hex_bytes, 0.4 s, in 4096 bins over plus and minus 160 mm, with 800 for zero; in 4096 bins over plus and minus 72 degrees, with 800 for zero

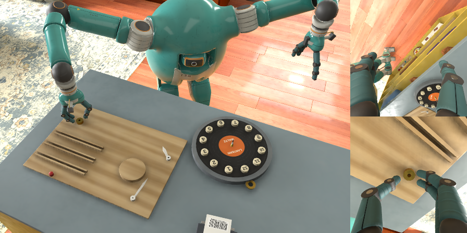R -388 946 824, 0 100 0, -97 0 -22, 34, tips 0 -26 146, 12 25 147, -12 25 147. L 519 801 976, 1 100 0, 22 0 -98, 126, tips 0 75 145, 12 -74 147, -12 -74 146. Base. Camera 986, 0 75 66, 100 0 0

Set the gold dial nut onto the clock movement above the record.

8018008A2800800800BBA800800800800800800800800800800800800800800800000800800800800800800800800800800800800
